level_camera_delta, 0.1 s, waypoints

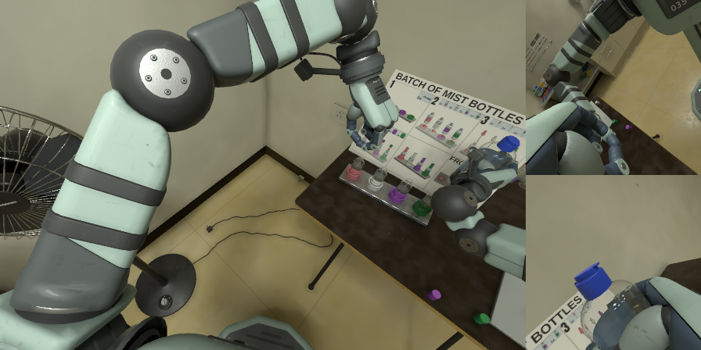R 517 395 370, 32 8 94, 95 2 -33, 41, tips 12 12 103, 16 67 104, 4 65 105, -10 68 102. L 173 303 303, 0 100 0, -57 0 82, 0, tips 13 -34 88, 16 -42 90, 5 -37 54, -9 -36 48. Base. Head 13 52. Camera 651, 0 79 61, 100 0 0

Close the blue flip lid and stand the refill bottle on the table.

R620500470499533499485t503528494i500483498m500492498r500495499 L500500501500500500500t501500500i501500500m500500501r500501501 B499501500 E500499
